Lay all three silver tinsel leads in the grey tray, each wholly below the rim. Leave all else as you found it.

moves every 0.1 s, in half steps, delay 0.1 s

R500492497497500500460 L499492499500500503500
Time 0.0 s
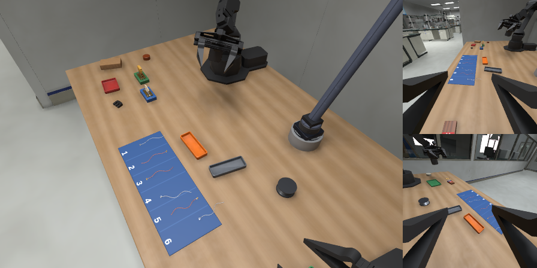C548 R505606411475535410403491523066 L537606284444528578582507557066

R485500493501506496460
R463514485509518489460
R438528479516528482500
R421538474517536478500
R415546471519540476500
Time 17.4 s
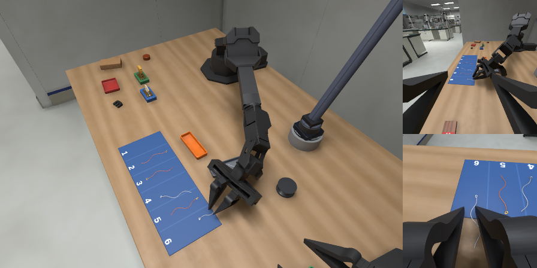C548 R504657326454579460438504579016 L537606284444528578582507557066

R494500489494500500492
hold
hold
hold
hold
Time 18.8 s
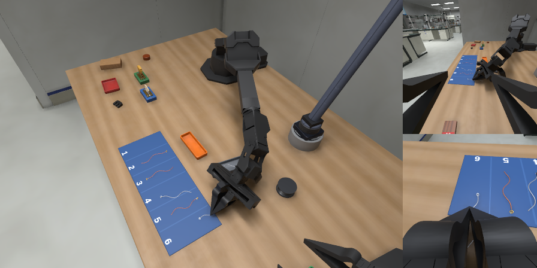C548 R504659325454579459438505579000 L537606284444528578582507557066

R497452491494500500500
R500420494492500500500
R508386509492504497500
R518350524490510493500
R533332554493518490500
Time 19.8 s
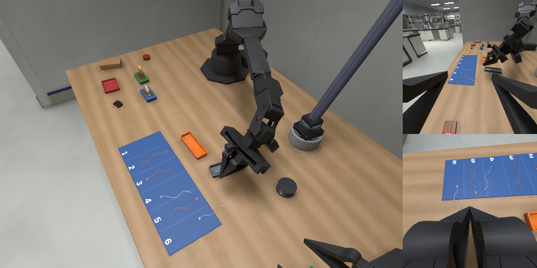C548 R512641345457587475457504590000 L537606284444528578582507557066

R540456595502526490500
R532466575499520493500
R521468547494514494500
R512466524
hold
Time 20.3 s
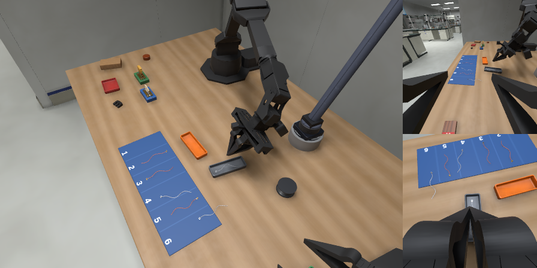C548 R519642361458590487472500596000 L537606284444528578582507557066

hold
hold
hold
R492468472490494501524
R481482449490486504500
R469488413489476508500
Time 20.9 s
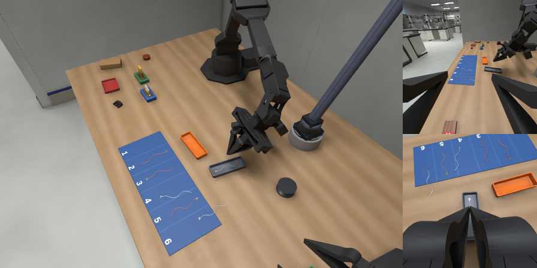C548 R519642362458590487471500596005 L537606284444528578582507557066

R459504392487468513500
R456506378484466515500
R455506374481464515500
R453510375481466515500
R455514382483468517500
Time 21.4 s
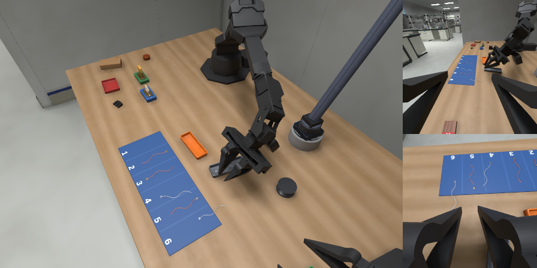C548 R512645342456585472451503587024 L537606284444528578582507557066

R459518398484474515500
R466518416486480514500
R475510443
R482500464
hold
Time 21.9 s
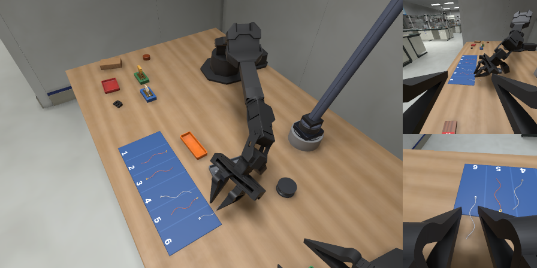C548 R506652326454580460438504579024 L537606284444528578582507557066

R493482487493498501500
hold
hold
R494492494496506501492
R492506494497510500500
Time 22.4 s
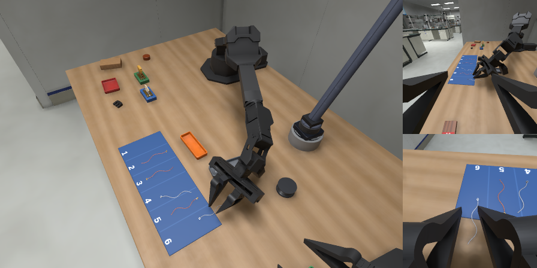C548 R505653325454579459438505578024 L537606284444528578582507557066

R492516494496512499500
R493518493
R493514493494506500500
R493508490496504501492
R494500491
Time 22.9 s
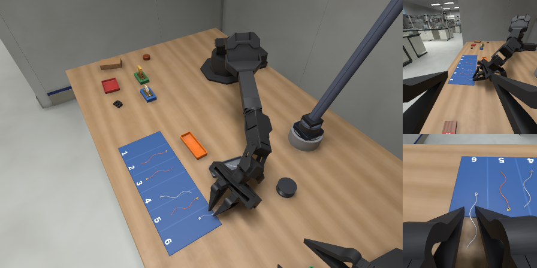C548 R504659325453580462442505582012 L537606284444528578582507557066

R494490491
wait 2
R496492496
R496494496496500501497
hold
R496494496497500500500
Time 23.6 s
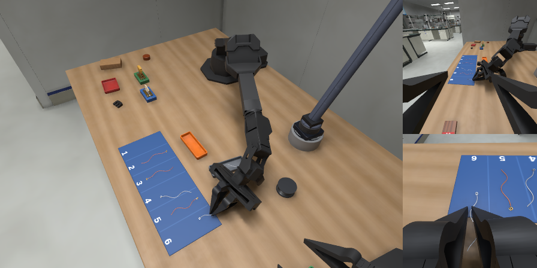C548 R504660325452579462443505582002 L537606284444528578582507557066

hold
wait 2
R499468496496500499500
R501440496493500498500
R507406499
R513372507492502497500
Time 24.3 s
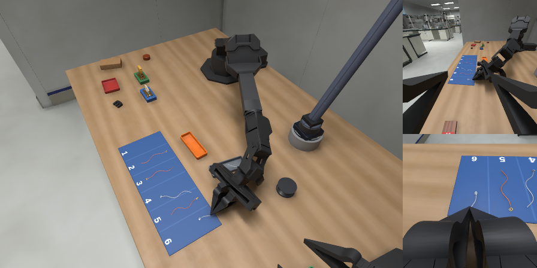C548 R504659325452579462443504582000 L537606284444528578582507557066

R522348529492508494500
R533340554492516489500
R540358584496522484500
R544382602500526483500
R544404614503528483500
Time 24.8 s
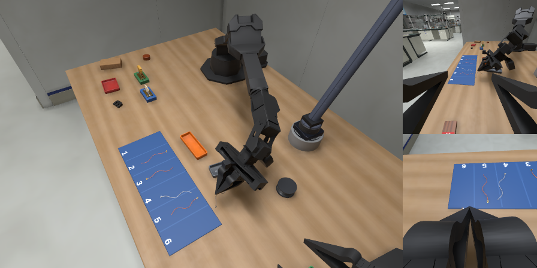C548 R508646335454583469450504587000 L537606284444528578582507557066

R544422617503528486500
R541436608502526487500
R538446594500522489500
R533456574497518491500
R528464557496514493500
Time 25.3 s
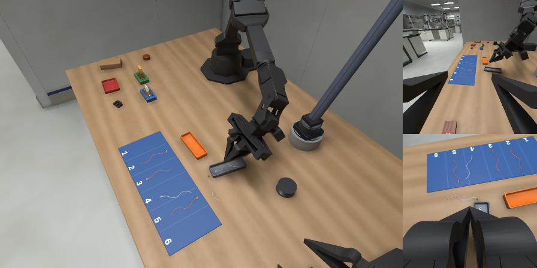C548 R516641356457589484467501594000 L537606284444528578582507557066

R518466536
R513464519
R507460504
hold
hold
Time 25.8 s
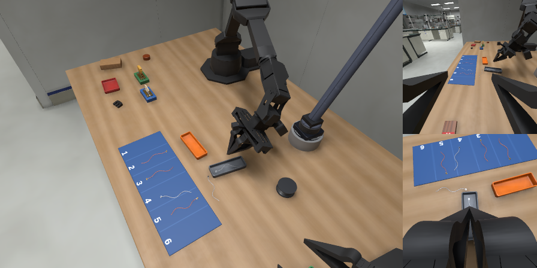C548 R519643363458590488472499596000 L537606284444528578582507557066

hold
hold
hold
hold
hold
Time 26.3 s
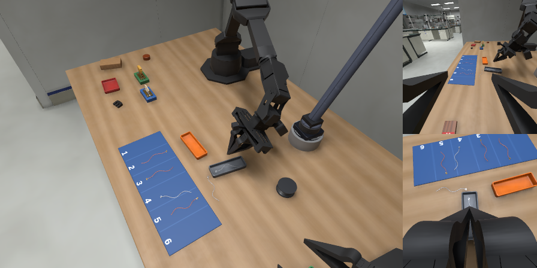C548 R519643363458590488472499596000 L537606284444528578582507557066

hold
hold
hold
hold
hold
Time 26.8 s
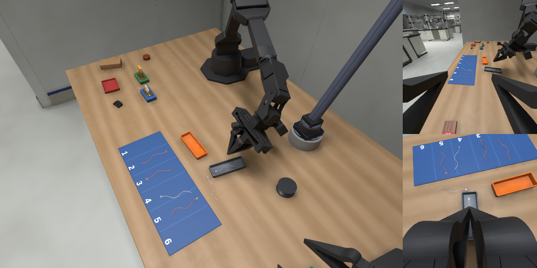C548 R519643363458590488472499596000 L537606284444528578582507557066

hold
R497458486489488494524
R492462480489474491500
R485464473489462489500
R481462471487458490500
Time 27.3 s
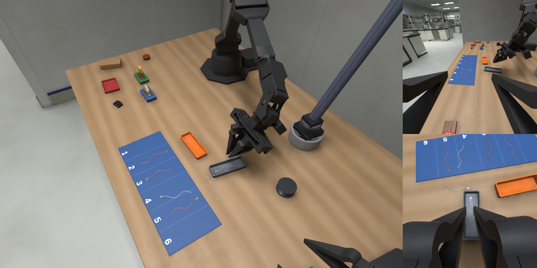C548 R519644362461591485464500593015 L537606284444528578582507557066

R481460469483456491500
R481456469482456493500
R481456469479458493500
R479456467479458495500
R478456466476458498500
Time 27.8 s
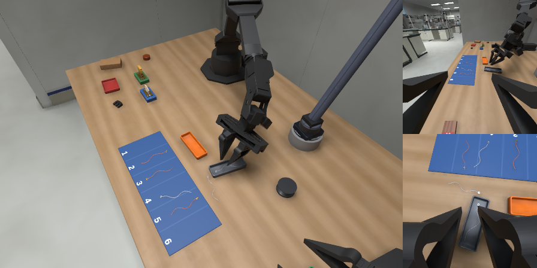C548 R515645357473592472438505578024 L537606284444528578582507557066

R479458464476458501500
R478460463473458504500
R478466463473458507500
R475476463473458510500
R474488464474460511500
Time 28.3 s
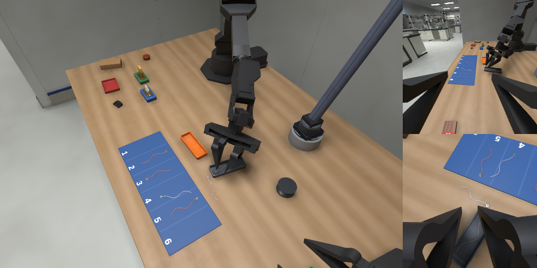C548 R512647351483589457417511555024 L537606284444528578582507557066

R472502463476462512500
R472516466479466512500
R478522474486476511500
R485516484
R493504490494496503500
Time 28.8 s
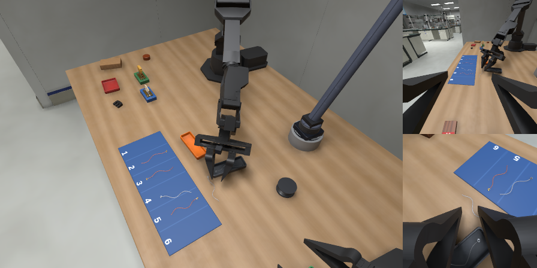C548 R507651346488582443406508532024 L537606284444528578582507557066

hold
hold
R497492497
R497494497497500500492
R494506497
R490518496497502500500
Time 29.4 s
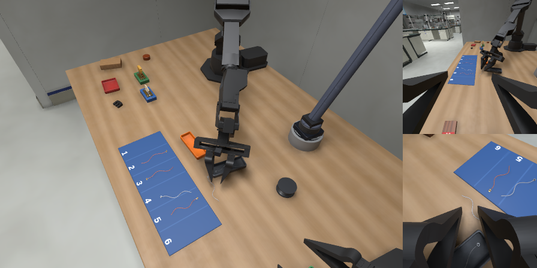C548 R507651345488581442405508531019 L537606284444528578582507557066

R487526496
R487526496497504500500
R489524497
R492518497
R494512497
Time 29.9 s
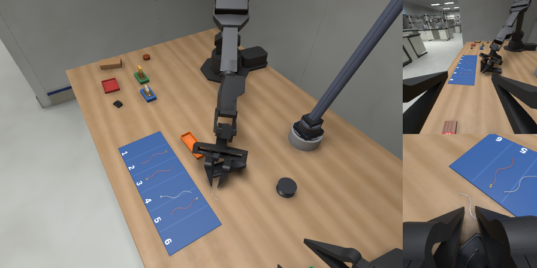C548 R506657345488581442406509532016 L537606284444528578582507557066

hold
R496500499497500500493
R496500499
hold
hold
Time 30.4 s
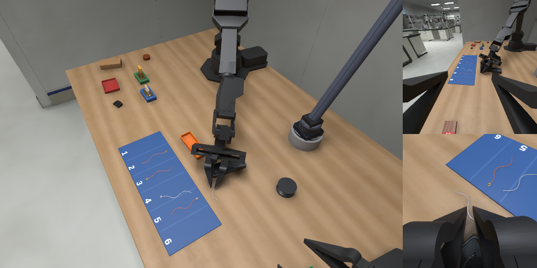C548 R505658345487580442406509533009 L537606284444528578582507557066

hold
hold
R500488494497500500500
R499480496496500501500
R497478494
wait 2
R499478496494500500497
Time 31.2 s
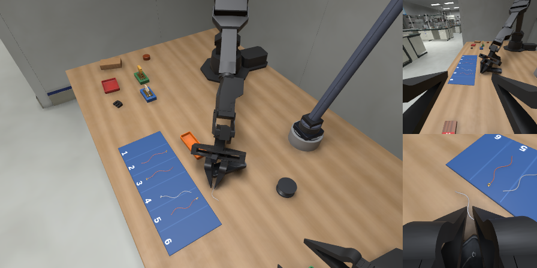C548 R505658345487580442406509533008 L537606284444528578582507557066

hold
R500478494
hold
R504462490
R506434486492500500500
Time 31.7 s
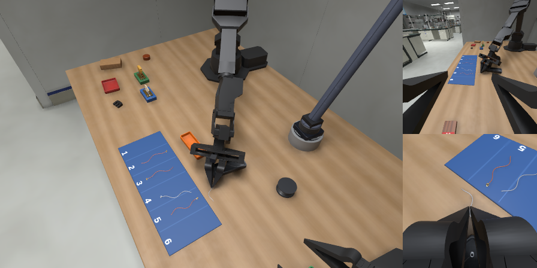C548 R504658345487580442406509533001 L537606284444528578582507557066

R511402489492504500500
R517368495493510496500
R521348499494520491500
R524356507499530490500
R527378516503536489500
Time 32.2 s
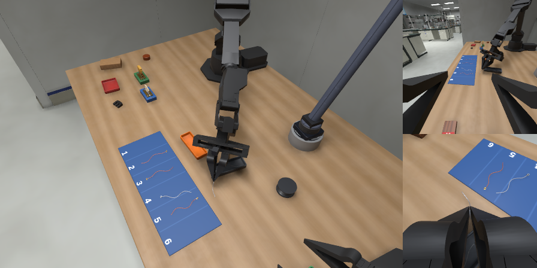C548 R506649346486583446409511540001 L537606284444528578582507557066

R528400520506540489500
R529414522504540490500
R527422522504542493500
R527430522504544496500
R525438523504544499500
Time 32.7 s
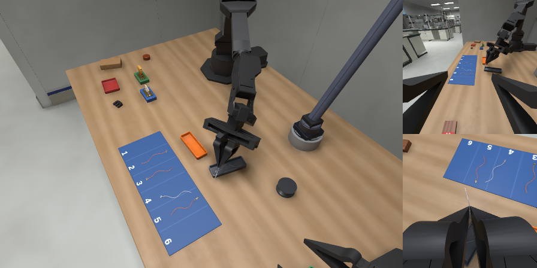C548 R511642352479590461425511566001 L537606284444528578582507557066

R524450522504544501500
R522464523504544504500
R521478524504544507500
R521492524506544509500
R520504523506544509500
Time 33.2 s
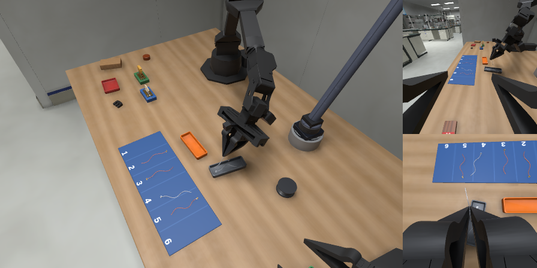C548 R515638358468591475450506586001 L537606284444528578582507557066

R518508521503542511500
R515506516501534510500
R511502509500520508500
R507496502
R503490497497504503500
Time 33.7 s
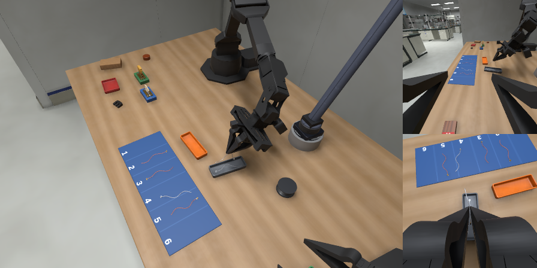C548 R518642363458590487471500596001 L537606284444528578582507557066

hold
hold
hold
hold
R507504504500508497500
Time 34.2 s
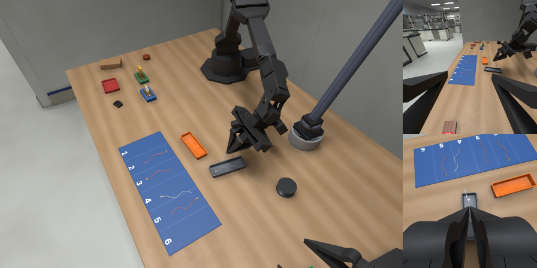C548 R519642363458590488472500596001 L537606284444528578582507557066

R511520514501516496500
R510536519503522494500
R505544517501520496500
R497546508
R492544497499504499500
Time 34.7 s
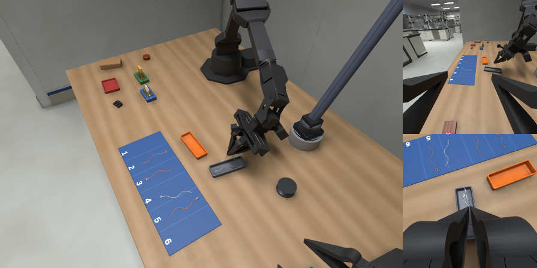C548 R520648365459591494483499598001 L537606284444528578582507557066

R493536484497496500500
R499528476496492501500
R502520476496492501500
R502514479496494501507
R502504482
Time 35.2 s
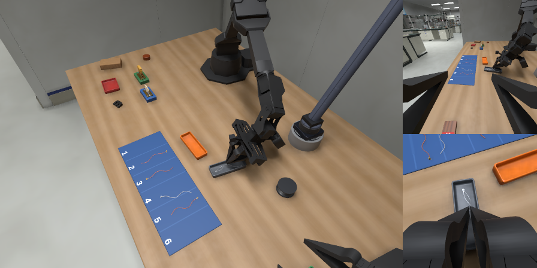C548 R519656364459591493481499598001 L537606284444528578582507557066

hold
hold
hold
R502486487
hold
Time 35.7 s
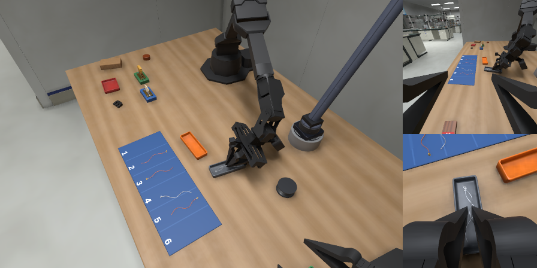C548 R519658363459591493480499598006 L537606284444528578582507557066

hold
hold
hold
hold
hold
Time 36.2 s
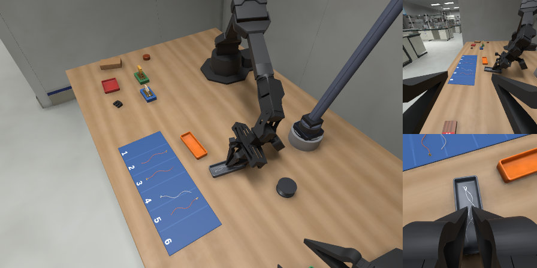C548 R519658363459591493480499598006 L537606284444528578582507557066

hold
hold
hold
hold
hold
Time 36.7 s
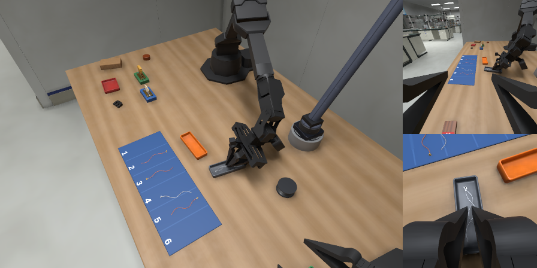C548 R519658363459591493480499598006 L537606284444528578582507557066

hold
hold
hold
hold
hold
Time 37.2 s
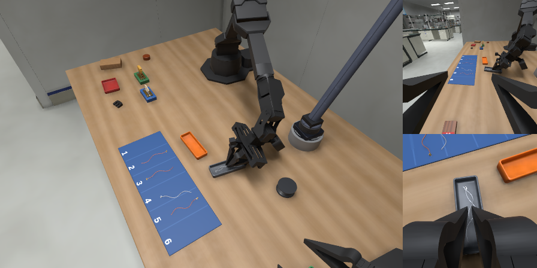C548 R519658363459591493480499598006 L537606284444528578582507557066

hold
hold
hold
hold
hold
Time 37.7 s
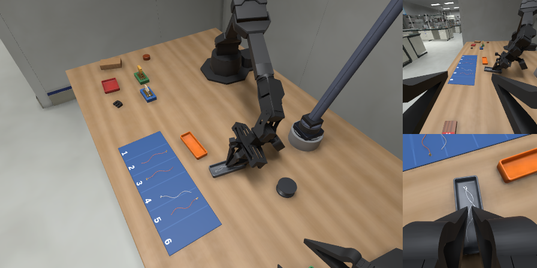C548 R519658363459591493480499598006 L537606284444528578582507557066

hold
hold
hold
hold
hold
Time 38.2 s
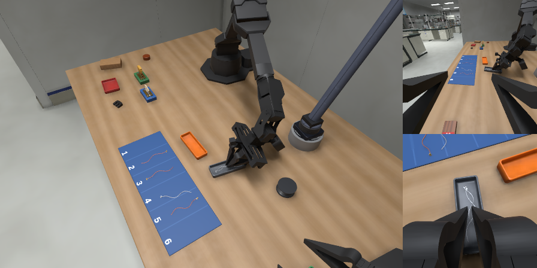C548 R519658363459591493480499598006 L537606284444528578582507557066

hold
hold
hold
hold
hold
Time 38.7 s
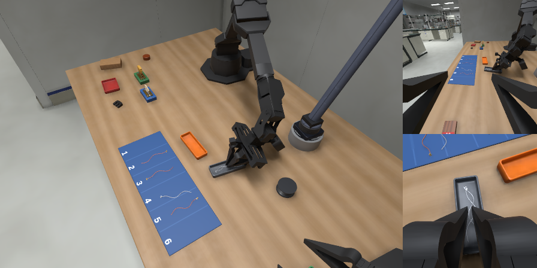C548 R519658363459591493480499598006 L537606284444528578582507557066

hold
hold
hold
R502464490494498500500
R499440487492498500500
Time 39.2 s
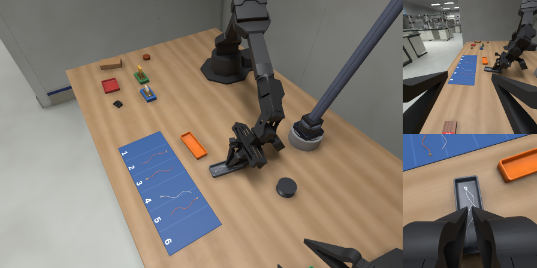C548 R519658363459591493480499598006 L537606284444528578582507557066

R479416479490498501500
R457400464489496503518
R423406444489494506500
R399426428487492510500
R382448417486490511500
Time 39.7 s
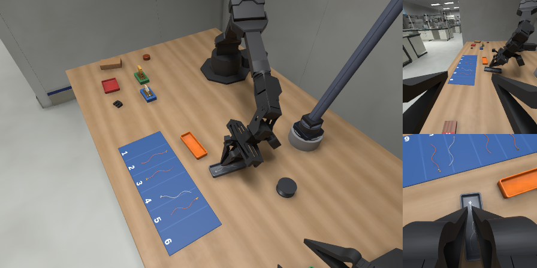C548 R513650359458590491477499597006 L537606284444528578582507557066

R375476415487490513500
R374492414489488514500
R378498415487488515500
R389506424489490514500
R407512437489492511500
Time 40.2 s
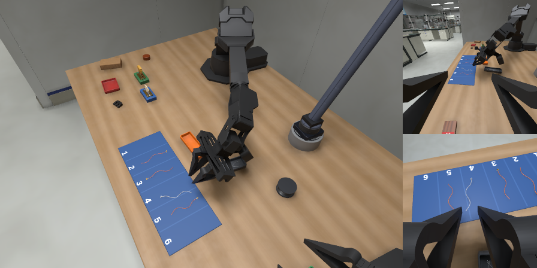C548 R491649344452586483469502595024 L537606284444528578582507557066

R434508455
R461500471491498506500
hold
hold
hold
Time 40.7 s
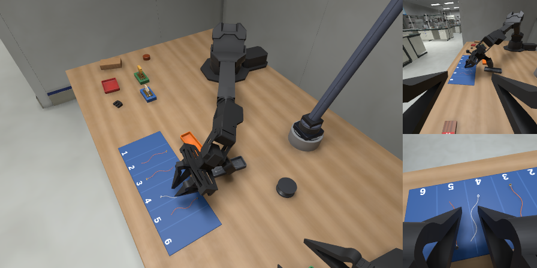C548 R481653338450584479467503594024 L537606284444528578582507557066

hold
R492496494496502501494
R490514498499502501500
R487526501499504501500
R487528501
R490526501
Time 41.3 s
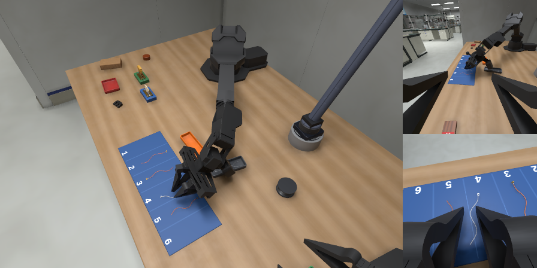C548 R480657338449584480468503595018 L537606284444528578582507557066

R492520500497502503500
R493510498
hold
R493504498497500500492
hold
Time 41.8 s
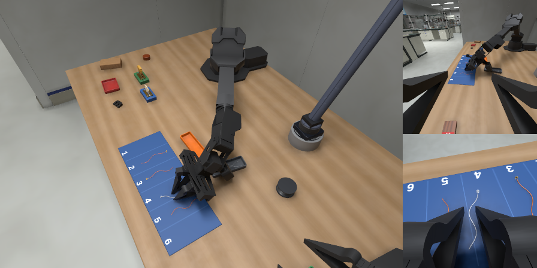C548 R480660338448583480469503595017 L537606284444528578582507557066

hold
hold
hold
hold
R494500500
R493496501
hold
hold
R493488501
R493480501
hold
R493478501
hold
hold
hold
R493476501
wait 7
R493476501497502500505
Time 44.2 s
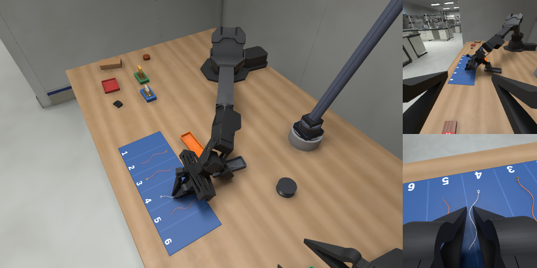C548 R480660338448583480468503595009 L537606284444528578582507557066

hold
R493476498497502500496
hold
hold
hold
